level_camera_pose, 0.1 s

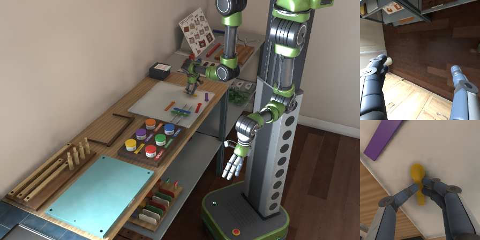R 78 1282 2217, -8 100 4, -65 -2 -76, 4, tips 0 -11 144, 12 11 146, -12 10 146. L 229 1139 1259, -35 83 -43, 43 55 72, 126, tips 0 75 145, 12 -74 147, -12 -74 147. Base. Camera 1305, 0 56 83, 100 0 0
R520820804492600504435498424004t500500500i500500500m500500500 L557785565465583457543555572126t500500500i500500500m500500500 B500500500

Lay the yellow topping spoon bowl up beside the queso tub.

R520821804492600504435498424000t500509496i500493498m500492497
